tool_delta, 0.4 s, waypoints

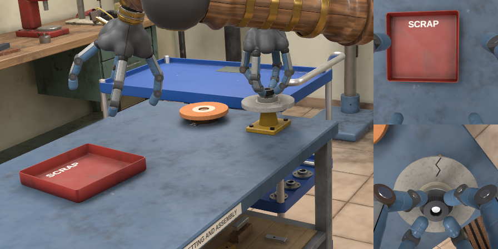R 192 465 1700, 0 100 0, 84 0 -55, 40, tips 0 -30 178, 30 0 177, 0 30 178, -30 0 177. L -200 370 1424, -32 93 16, -5 -19 98, 169, tips 0 95 179, 95 0 179, 0 -94 179, -95 0 179. Camera 585, -2 31 95, 100 8 0

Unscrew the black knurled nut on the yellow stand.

R500500500500500589517t500491501i509500501m500509501r491500501 L500500500500500500501t500500499i500500500m500500500r500500500
